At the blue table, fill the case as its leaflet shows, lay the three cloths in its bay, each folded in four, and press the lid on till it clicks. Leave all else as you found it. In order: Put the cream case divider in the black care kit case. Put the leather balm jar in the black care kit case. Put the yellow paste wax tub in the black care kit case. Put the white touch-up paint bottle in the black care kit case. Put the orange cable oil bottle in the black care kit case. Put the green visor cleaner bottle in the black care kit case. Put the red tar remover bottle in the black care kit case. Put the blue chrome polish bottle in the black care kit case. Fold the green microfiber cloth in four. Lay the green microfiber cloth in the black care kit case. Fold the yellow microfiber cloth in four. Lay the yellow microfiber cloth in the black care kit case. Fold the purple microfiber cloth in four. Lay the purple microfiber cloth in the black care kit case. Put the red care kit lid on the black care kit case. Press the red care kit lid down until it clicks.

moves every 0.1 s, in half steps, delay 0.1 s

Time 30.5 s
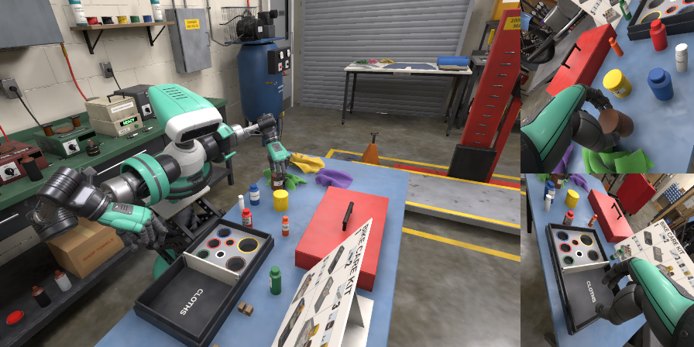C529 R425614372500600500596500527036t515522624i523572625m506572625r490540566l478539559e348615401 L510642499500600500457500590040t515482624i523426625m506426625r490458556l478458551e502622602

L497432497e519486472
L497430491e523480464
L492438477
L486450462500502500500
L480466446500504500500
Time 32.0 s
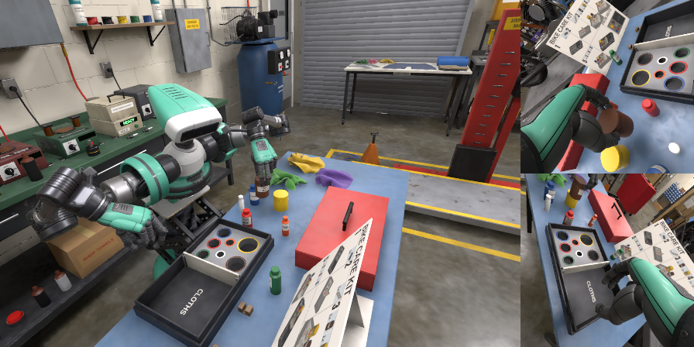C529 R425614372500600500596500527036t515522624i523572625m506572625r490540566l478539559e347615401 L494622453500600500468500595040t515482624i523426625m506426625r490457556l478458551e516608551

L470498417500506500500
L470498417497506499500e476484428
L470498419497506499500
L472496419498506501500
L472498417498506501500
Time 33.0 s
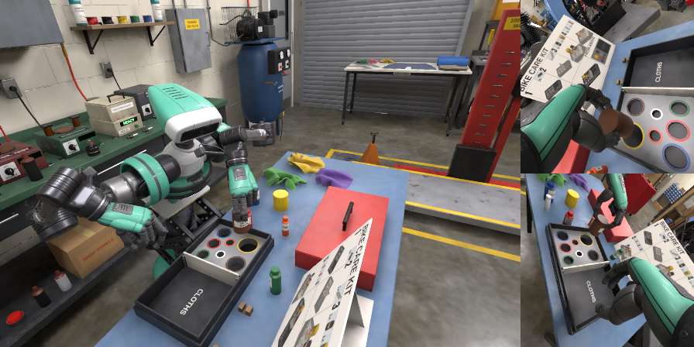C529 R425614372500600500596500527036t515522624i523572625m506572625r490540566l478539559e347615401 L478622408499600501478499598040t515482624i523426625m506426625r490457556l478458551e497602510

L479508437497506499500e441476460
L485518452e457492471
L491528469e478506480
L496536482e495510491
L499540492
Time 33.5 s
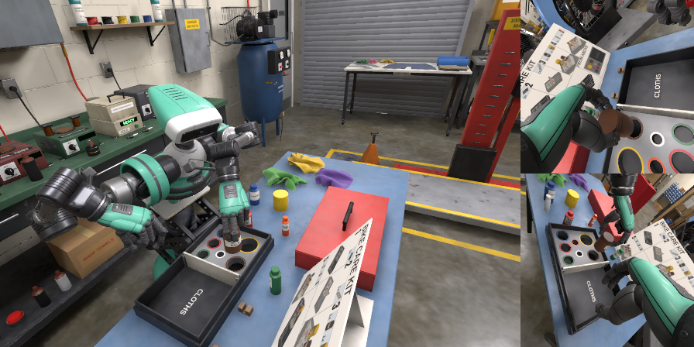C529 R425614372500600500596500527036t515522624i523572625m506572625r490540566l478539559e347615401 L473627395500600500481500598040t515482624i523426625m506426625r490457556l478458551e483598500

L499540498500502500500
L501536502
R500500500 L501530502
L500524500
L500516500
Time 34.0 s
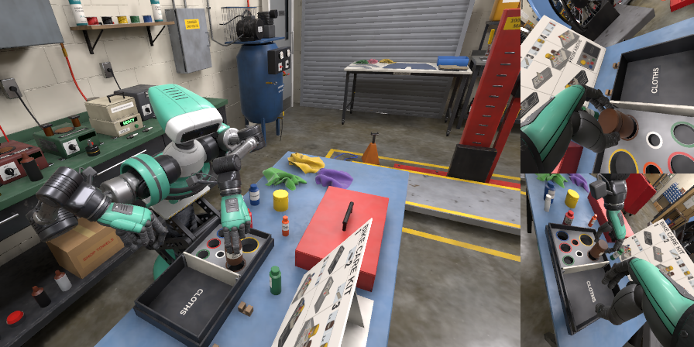C529 R425614372500600500596500527036t515522624i523572625m506572625r490540566l478539559e347615401 L473637394500600500482500598040t515482624i523426625m506426625r490457556l478458551e486602500

L500510500
hold
hold
L499498503
hold
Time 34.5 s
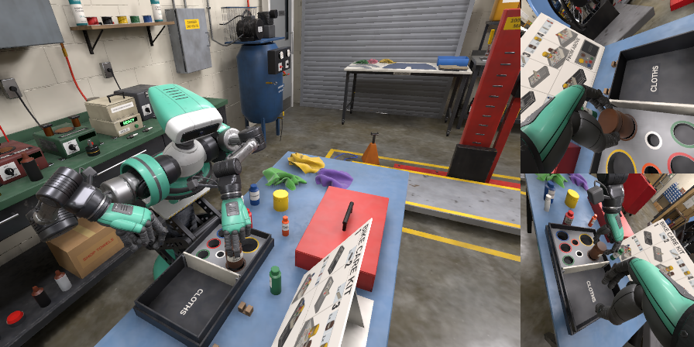C529 R425614372500600500596500527036t515522624i523572625m506572625r490540566l478539559e347615401 L473640394500600500482500598040t515482624i523426625m506426625r490457556l478458551e486603500

hold
L500498500
hold
L500500500
L500502500
L500502500
L500504500
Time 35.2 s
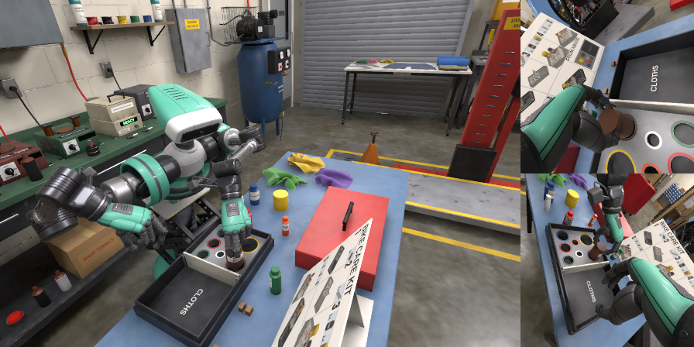C529 R425614372500600500596500527036t515522624i523572625m506572625r490540566l478539559e347615401 L473640394500600500482500598040t515482624i523426625m506426625r490457556l478458551e486603500

L500504500
L500504500
L501504502
L499506503
L500506500
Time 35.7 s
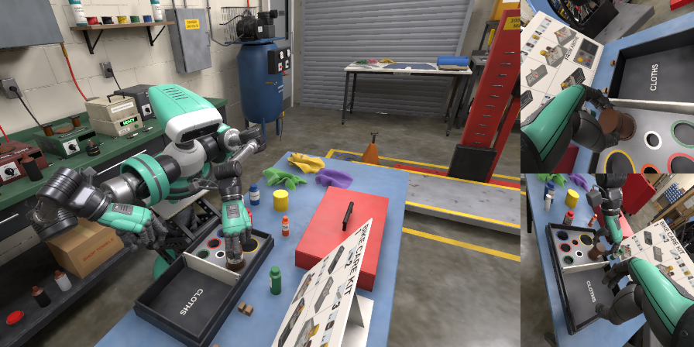C529 R425614372500600500596500527036t515522624i523572625m506572625r490540566l478539559e347615401 L473642394500600500482500598040t515482624i523426625m506426625r490457556l478458551e487604500

L500506500
L500506500
L501506502
hold
L500500500
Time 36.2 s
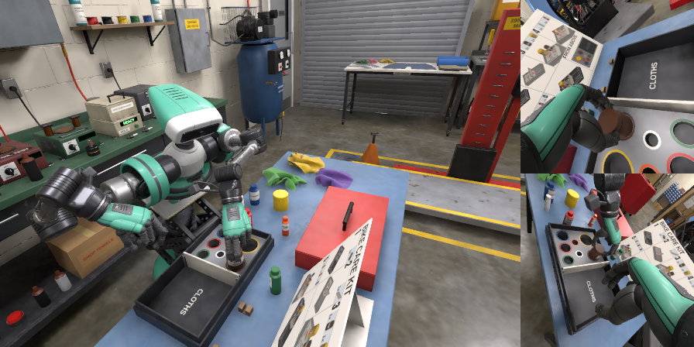C529 R425614372500600500596500527036t515522624i523572625m506572625r490540566l478539559e347615401 L473644394500600500482500598040t515482624i523426625m506426625r490457556l478458551e487605500

hold
hold
hold
L499502503t501482496i500508499
L499508503
L500512500
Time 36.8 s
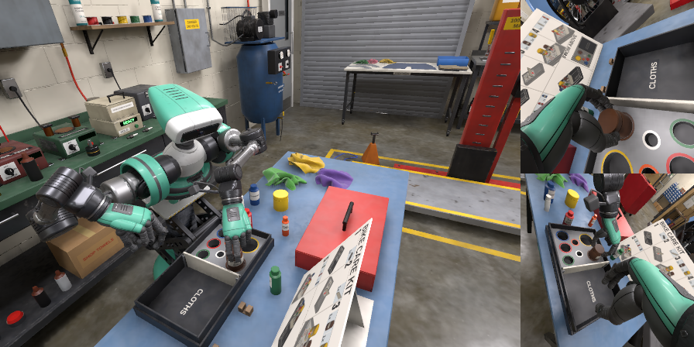C529 R425614372500600500596500527036t515522624i523572625m506572625r490540566l478539559e347615401 L473644394500600500482500598040t515481624i524426625m506425625r490457556l478458551e487605500

L500512500
L500512500
L501510502
L499506503
L498504501
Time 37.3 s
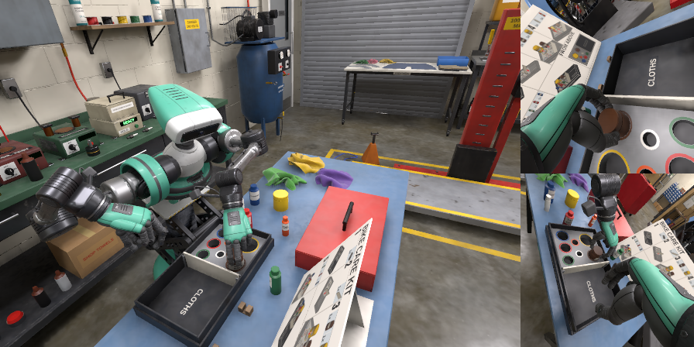C529 R425614372500600500596500527036t515522624i523572625m506572625r490540566l478539559e347615401 L473648394500600500482500598040t515481624i524426625m506425625r490457556l478458551e488606500

L500504500
L500504500500500500500
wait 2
L500502500t501491499i499504500m500504499
L500500500t500500501i500501500m500501500
Lt500501500i500499500m500499500
Lt500501500i500498500m500498500
L498500501t500501499i500497500m500497500
Lt500502500i500497500m500497500
Lt500507500i500493500m500494500r500501504l501502502
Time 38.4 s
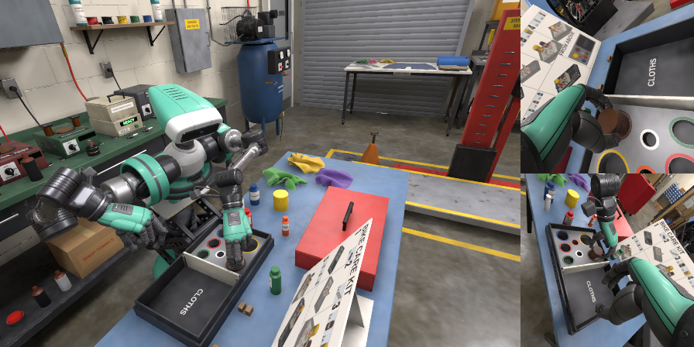C529 R425614372500600500596500527036t515522624i523572625m506572625r490540566l478539559e347615401 L473648394500600500482500598046t515484624i524423626m506422625r490457556l478458551e488607500

L500498500t500506500l500501503
Lm500496500r500502507l501502506
Ll500500504
L500496500t500502500i499498500m500498500r500500503l500501502
L500488500t500507500i499493500m500493500r500500502l500500502
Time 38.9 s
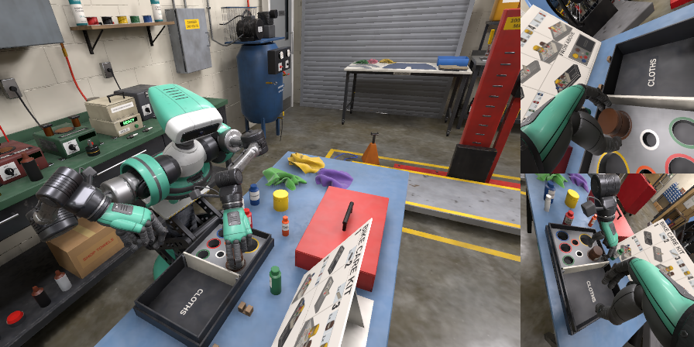C529 R425614372500600500596500527036t515522624i523572625m506572625r490540566l478539559e347615401 L473648394500600500482500598058t515490624i524417626m506417625r490459563l478460556e488607500

L499476503t500509500i500491500m500491500r500500502
L499460503e492480501
L501446502r500500502l500500501e485470501
L502434506
L506430515
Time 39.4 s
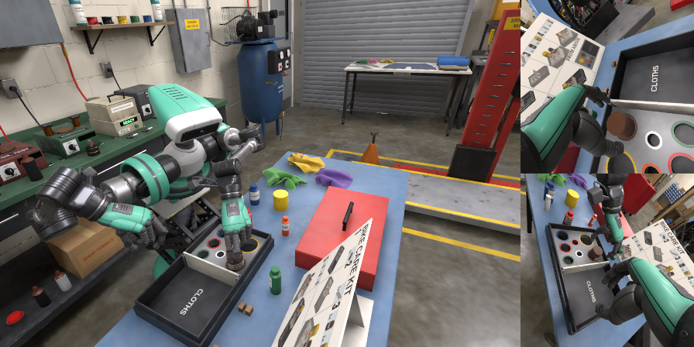C529 R425614372500600500596500527036t515522624i523572625m506572625r490540566l478539559e347615401 L474638394500600500482500598075t515499624i524408626m506408625r490459565l478460558e487603500

L516444532500498500500l501501501
L527460550500496500500
L536480570500494500500
L539490584500494500500e561484573
L541496587500494500500e557486579
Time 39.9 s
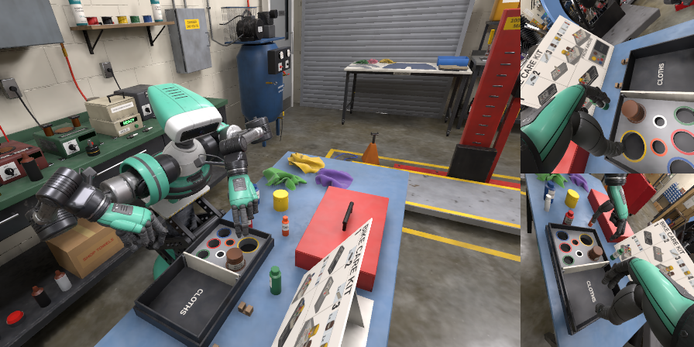C529 R425614372500600500596500527036t515522624i523572625m506572625r490540566l478539559e347615401 L480627407500600499479501598076t515499624i524408626m506408625r490459566l479461559e493597509

L543500589501496502500e553496581
L545500588503496501500e547502581
L543500589503494501500e540502586
L543500589502494499500
L543500589502494499500
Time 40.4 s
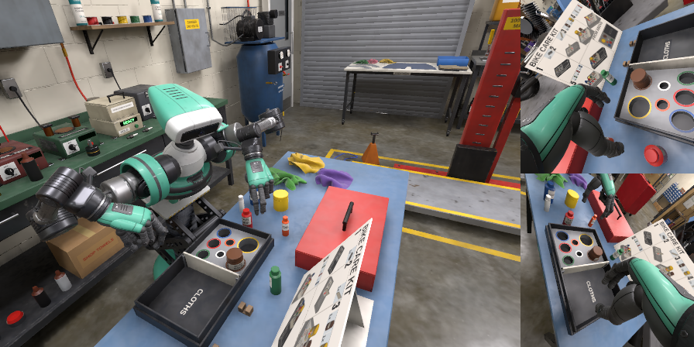C529 R425614372500600500596500527036t515522624i523572625m506572625r490540566l478539559e347615401 L491627430500600499474501596076t515499624i524408626m506408625r490459566l479461559e507595532

L542502587503494501500
L542500587501494502500e517512587
L543500589e511512588
L543500589502496499500
L542500587502494499500
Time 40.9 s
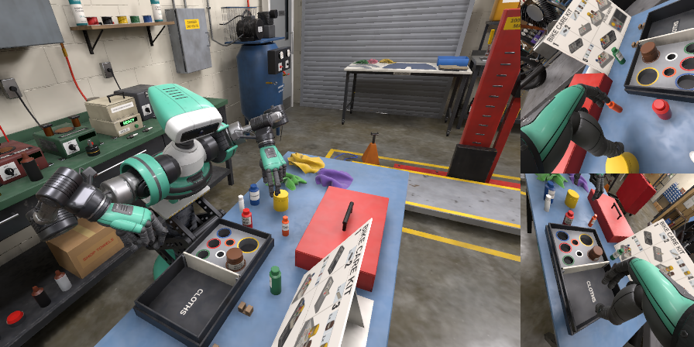C529 R425614372500600500596500527036t515522624i523572625m506572625r490540566l478539559e347615401 L503627454500600499469501595076t515499624i524408626m506408625r490459566l479461559e513599556

L541504583503494501500
L533518567503496501500
L524536547
L513548525500498500500e495518534
L503550509
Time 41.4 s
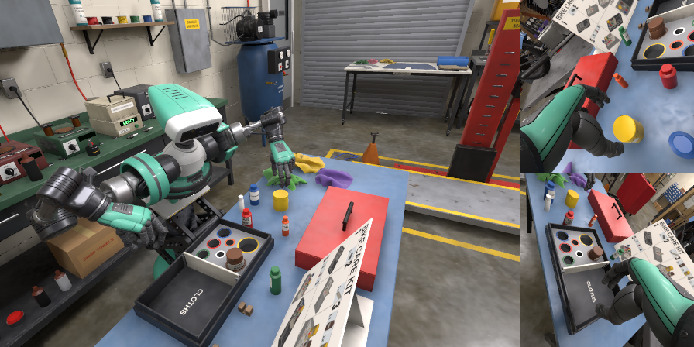C529 R425614372500600500596500527036t515522624i523572625m506572625r490540566l478539559e347615401 L512632471500600500465500594076t515499624i524408626m506408625r490459566l479461559e513606575

L501542502
L500530500
L500516500
hold
hold
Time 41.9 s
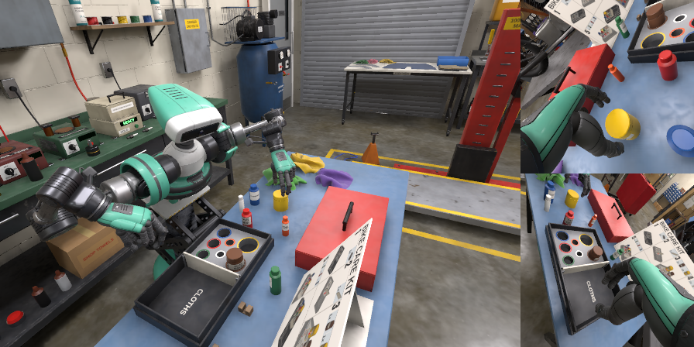C529 R425614372500600500596500527036t515522624i523572625m506572625r490540566l478539559e347615401 L512641472500600500465500594076t515499624i524408626m506408625r490459566l479461559e513609578

hold
L500504500t500498501i500499500
L500510500t500493501i500502500m500503500r500500499
L500518500t500497500i500501500m500502500r500501500
L500524500t500498500
L500528500t500492500i499504500m500505500r500500498l500499498
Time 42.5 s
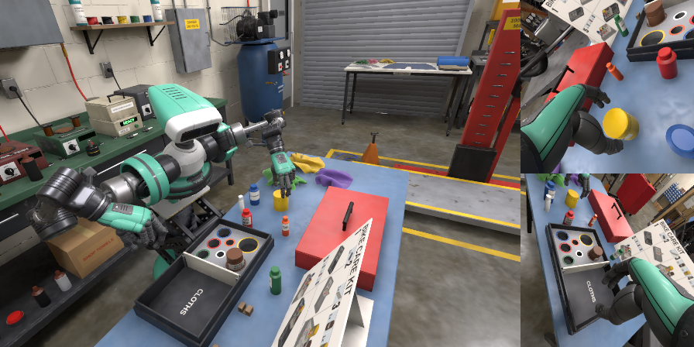C529 R425614372500600500596500527036t515522624i523572625m506572625r490540566l478539559e347615401 L512644472500600500465500594070t515495625i524409626m506410625r490460566l479461559e513610578

L500528500t500501500i500499500m500501500r499500500l500499500
L500522500t500494500i500503500m500504500r500500499l500500499
L500514500t500505500i500500499m500498500r500500501l500500501
Li500501500
L498502501l500500501
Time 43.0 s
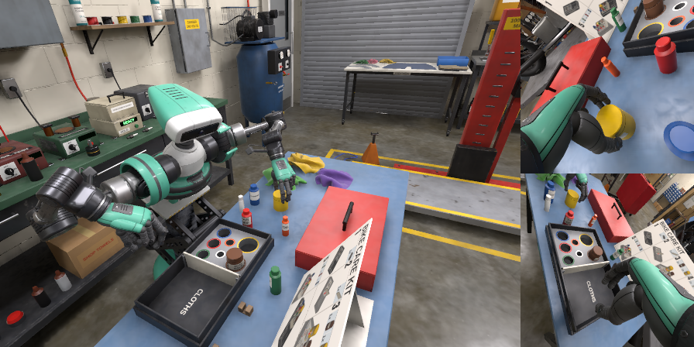C529 R425614372500600500596500527036t515522624i523572625m506572625r490540566l478539559e347615401 L512650472500600500465500594065t515492625i524412625m506412626r490460565l479461559e513612579

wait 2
Li500502500m500503500
Lt500498500i500503500m500505500
Li500503500
Li500504500m500505500
Lt500498500i500504500m500505500
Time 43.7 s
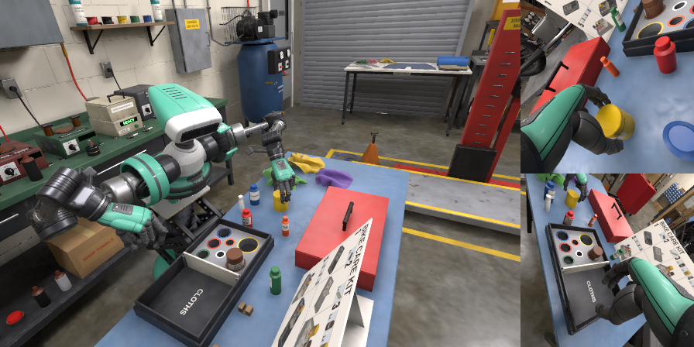C529 R425614372500600500596500527036t515522624i523572625m506572625r490540566l478539559e347615401 L512650472500600500465500594065t515494625i524414626m506415625r490460566l478461559e513613579

Li500504500m500505500
Li500504500m500499500
Lt500498500i500504500m500498500
Li500504500
Lt500498500i500505500
Lt500497500i500501500
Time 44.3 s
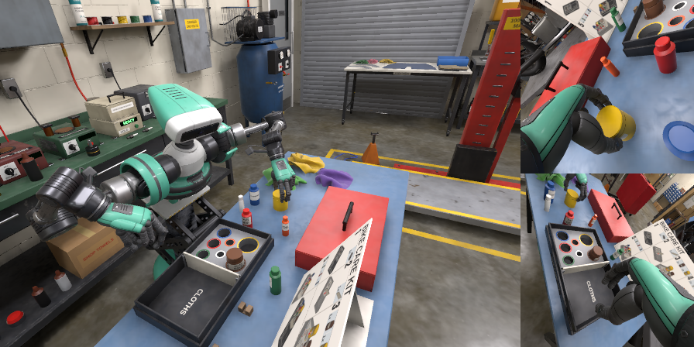C529 R425614372500600500596500527036t515522624i523572625m506572625r490540566l478539559e347615401 L512650472500600500465500594058t515492625i524420626m506417626r490460566l478461559e513613579

Lt500502500m500501500
Lt500495499i500503499m500504499r500500499l501500499
Lt501488499i499507499m500507499r500500497l501500497
Lt501483498i499509498m500508498
Li499509499r500500497
Lt501482498i499512498m500508498r500500497l501500498
Li499512499l501500498
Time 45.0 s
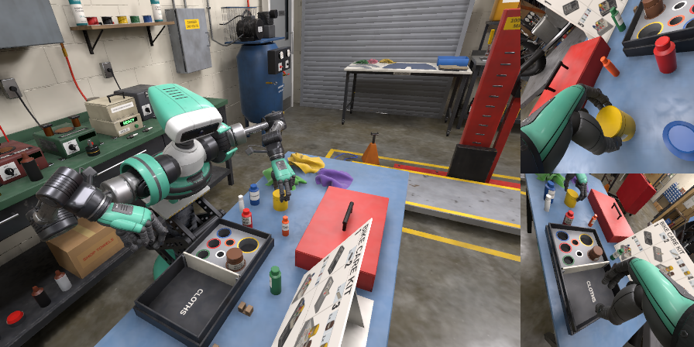C529 R425614372500600500596500527036t515522624i523572625m506572625r490540566l478539559e347615401 L512650472500600500465500594053t515489624i524422625m506421625r490460562l479461556e513613579

Lm500508499r500500497l500500498
Lr500500497l500500498
hold
Lr500499497l500499498
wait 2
L500492500r499499499l500499499
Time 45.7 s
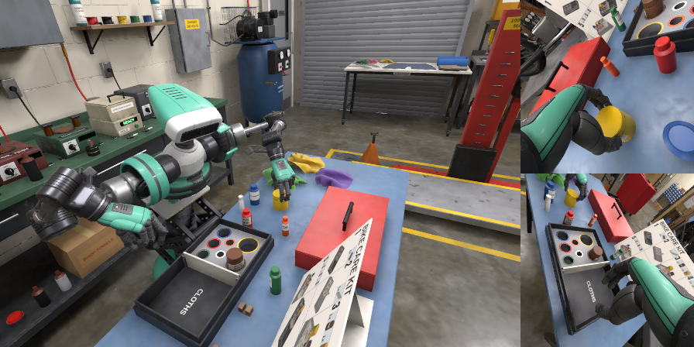C529 R425614372500600500596500527036t515522624i523572625m506572625r490540566l478539559e347615401 L512650472500600500465500594053t515490624i524423626m506421625r490459557l479460552e513613579

L500482500
L500470500
L500460500r500498499l500499499
L498446501e498478494
L498436501e497474492
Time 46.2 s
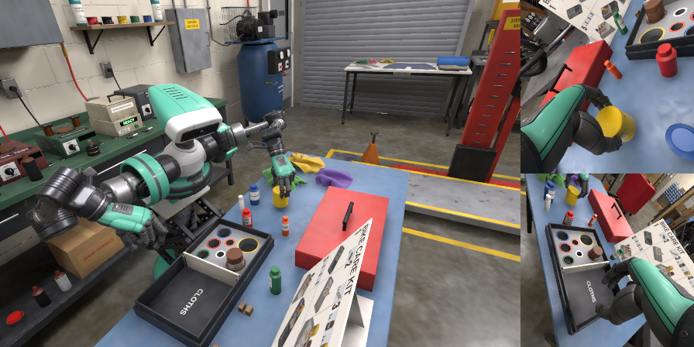C529 R425614372500600500596500527036t515522624i523572625m506572625r490540566l478539559e347615401 L512644472500600500465500594053t515490624i524423626m506421625r490458556l478459551e513611578

L497428497e496472484
L495426491e498470482
L488438479e498466467
L479450461
L469472443
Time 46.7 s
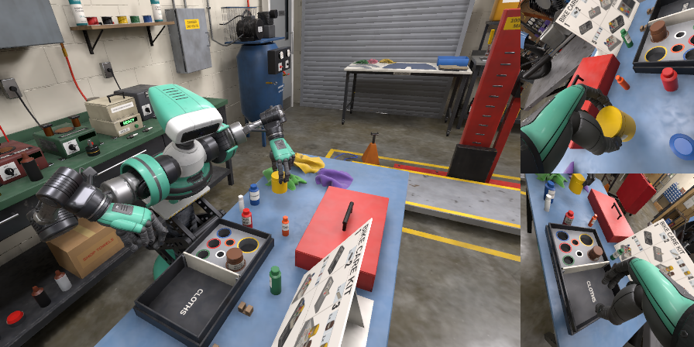C529 R425614372500600500596500527036t515522624i523572625m506572625r490540566l478539559e347615401 L511627469500600500465500594053t515490624i524423626m506421625r490457556l478458551e513603573

L464490430
L462498420
L460498419e493478422
L458498422e486476420
L458498422e483480423
